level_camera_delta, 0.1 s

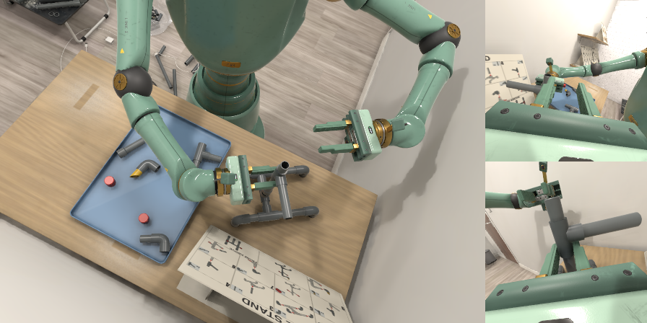R 175 710 248, 99 1 14, 14 1 -99, 25. L 256 606 306, -99 0 -15, -15 0 99, 42. Base. Camera 921, 12 92 37, 99 -12 0

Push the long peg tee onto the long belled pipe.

R500507499500500500490 L500500500 B500500500
